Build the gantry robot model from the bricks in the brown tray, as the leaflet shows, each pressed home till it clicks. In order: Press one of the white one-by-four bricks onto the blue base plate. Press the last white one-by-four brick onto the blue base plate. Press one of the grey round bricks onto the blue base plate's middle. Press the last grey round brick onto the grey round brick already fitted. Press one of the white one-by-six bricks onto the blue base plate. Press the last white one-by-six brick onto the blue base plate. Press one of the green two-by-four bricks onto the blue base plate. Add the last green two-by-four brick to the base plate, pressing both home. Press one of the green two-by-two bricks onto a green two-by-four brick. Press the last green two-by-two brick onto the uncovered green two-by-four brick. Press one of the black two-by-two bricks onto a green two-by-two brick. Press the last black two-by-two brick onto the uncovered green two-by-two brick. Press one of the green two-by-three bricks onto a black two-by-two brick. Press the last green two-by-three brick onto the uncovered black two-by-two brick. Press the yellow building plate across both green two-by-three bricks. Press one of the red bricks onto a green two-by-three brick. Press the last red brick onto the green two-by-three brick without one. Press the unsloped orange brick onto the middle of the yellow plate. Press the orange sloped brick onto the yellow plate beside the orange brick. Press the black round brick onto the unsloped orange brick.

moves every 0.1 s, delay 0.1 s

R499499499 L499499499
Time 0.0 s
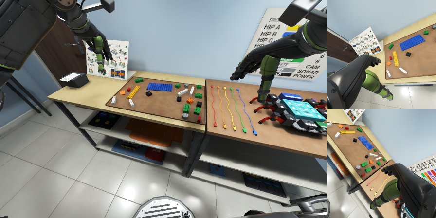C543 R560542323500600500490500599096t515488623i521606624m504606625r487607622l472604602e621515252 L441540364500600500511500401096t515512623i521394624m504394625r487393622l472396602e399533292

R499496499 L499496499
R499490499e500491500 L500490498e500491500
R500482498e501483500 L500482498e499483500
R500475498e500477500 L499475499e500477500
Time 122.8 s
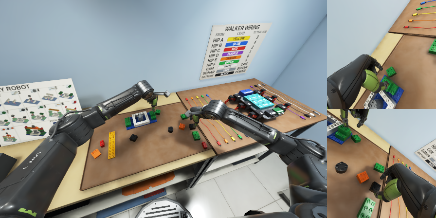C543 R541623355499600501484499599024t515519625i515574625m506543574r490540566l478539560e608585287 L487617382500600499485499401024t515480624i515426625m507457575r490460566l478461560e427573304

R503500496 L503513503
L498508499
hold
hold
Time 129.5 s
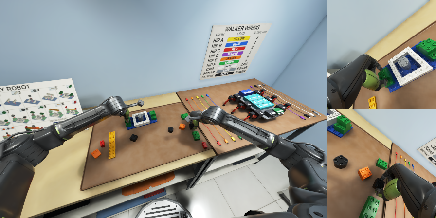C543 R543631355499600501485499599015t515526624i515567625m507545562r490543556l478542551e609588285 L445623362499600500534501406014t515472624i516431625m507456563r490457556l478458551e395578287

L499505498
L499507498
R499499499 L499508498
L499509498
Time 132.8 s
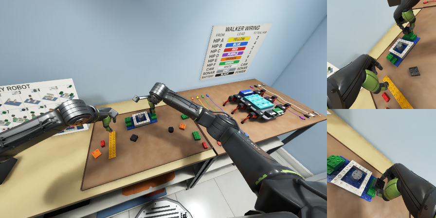C543 R481618376500600501467499595015t515526624i515567625m507545562r490543556l478542551e555584315 L436607337501600500501500400027t515482624i515424626m507456574r490460566l479461559e375569266

R502499499
R503499499 L502499499
hold
hold
hold
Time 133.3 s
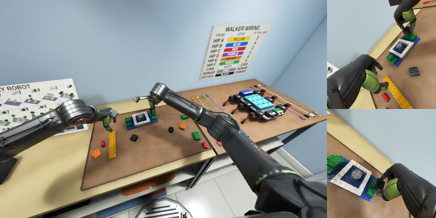C543 R481618376500600501467499595015t515526624i515567625m507545562r490543556l478542551e556585315 L436607337501600500501500400027t515482624i515424626m507456574r490460566l479461559e375569266

R501501500500499501500
R501502501500498501500
R502503500500498500500
R502502499
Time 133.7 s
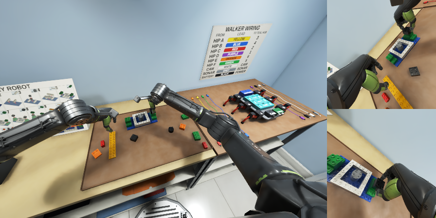C543 R481619376499600501466499594015t515526624i515567625m507545562r490543556l478542551e556585315 L436607337501600500501500400027t515482624i515424626m507456574r490460566l479461559e375569266

R501501499
hold
R500499499
R501499498
R502500499
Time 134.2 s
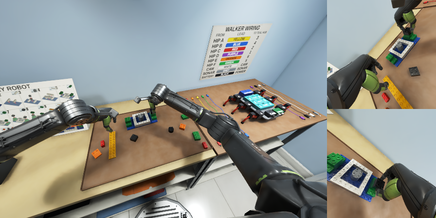C543 R481619376500600501465499594015t515526624i515567625m507545562r490543556l478542551e556585315 L436607337501600500501500400027t515482624i515424626m507456574r490460566l479461559e375569266

hold
R502500500
R502500501
R501501500
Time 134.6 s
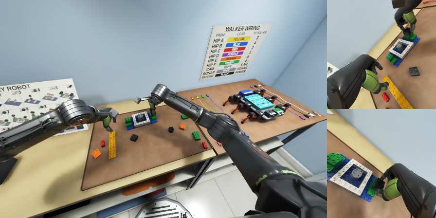C543 R482620376499600501465499594015t515526624i515567625m507545562r490543556l478542551e556585315 L436607337501600500501500400027t515482624i515424626m507456574r490460566l479461559e375569266

R501501499
R501503499
R501505499
R502507499
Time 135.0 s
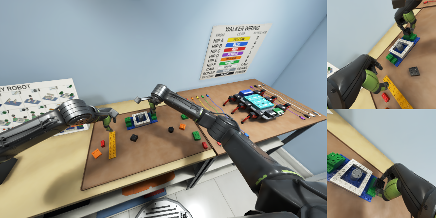C543 R482620377499600501465499594015t515526624i515566625m507545562r490543556l478542551e556586315 L436607337501600500501500400027t515482624i515424626m507456574r490460566l479461559e375569266

R502509499
R502509499
R502508499
hold
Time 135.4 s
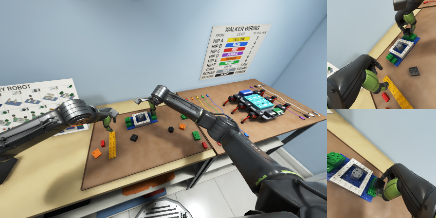C543 R482621377499600501465499594015t515526624i515567625m507545562r490543556l478542551e556586315 L436607338501600500501500400027t515482624i515424626m507456574r490460566l479461559e375569266

R503507500
R502504499
R501500499
R501500499
R501500498
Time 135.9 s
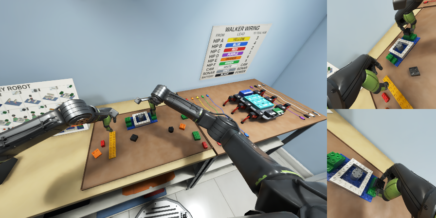C543 R482621377499600501465499594015t515526624i515566625m507545562r490543556l478542551e556586315 L436608338501600500501500400027t515482624i515424626m507456574r490460566l479461559e375569266

R501500498
hold
Rt502518495i502484495
R501499499t501506499i501495499 L504500499500502500500
Rt500499500i500501500 L507501499500503500500
R501498500t500497500i500503500 L508502498500503500500
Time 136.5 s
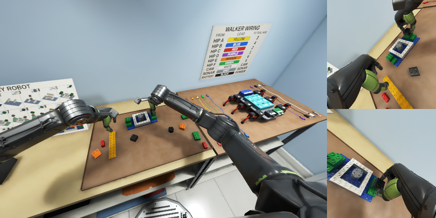C543 R482621377500600501465499594016t515526624i515567625m507545562r490543556l478542551e556586314 L436607337501600500500500400027t515482624i515424626m507456574r490460566l479461559e375569266

R501496500t500495500i500504500 L509503498500503500500
R501490499t500494500i500506500m500499505r500498504l501498502 L512506498500505500500
R504485499t500496500i500504500m500498507r500499503l500499503 L516508497500507500500
R519485499m500499508r500498507l501498506 L519510497500508500500e505503507
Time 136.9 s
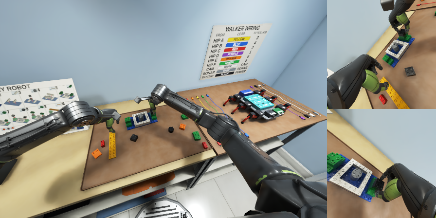C543 R482619377500600500465499594023t515521624i515572625m507545563r490542557l478541552e556585315 L440610337501600500494500400027t515482624i515424626m507456574r490460566l479461559e376570267

R537489499t500499500i500502500m500500506r500500504l500500504 L521512497500508500500
R552495499500501500500t500499500m500500505r500500504e543500494 L520511497500508501500
R560501499r500500502l500500502e549501489 L520511496500508500500
R562503499499501500500r500500502e548502485 L518510497500507500500
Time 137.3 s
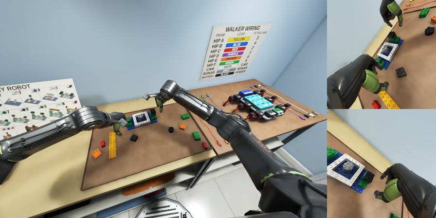C543 R495615377500600501466499594026t515519624i515575625m507544572r490541563l478540557e568584313 L448615336500600500482500402027t515482624i515424626m507456574r490460566l479461559e379573270

R562504499r500500502e546501482 L516510497501507500500
R561505499499501500500l501500501e543500480 L514509497500507500500
R558506500r500499501e539498479 L513508497500506500500
R546509500500501500500 L510506498500504500500
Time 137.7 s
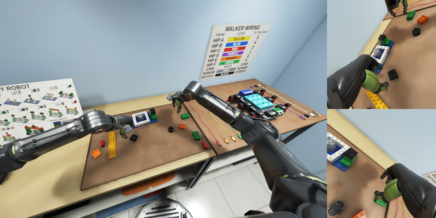C543 R522617377500600500467500594026t515518624i515576625m507543574r490541565l478540559e588585306 L454619335500600500472500404027t515482624i515424626m507456574r490460566l479461559e381575273

R533513499l500499501 L507505499500503500500
R517514499 L505504499
R506513500 L504503498500502500500
R500508499
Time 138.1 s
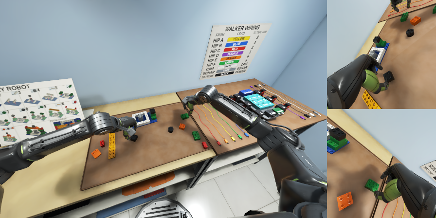C543 R537622377500600500468500595026t515518624i515576625m507543574r490540566l478539560e597585299 L458622335500600499467499405027t515482624i515424626m507456574r490460566l479461559e382577274

L500500499
hold
hold
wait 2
R499499499
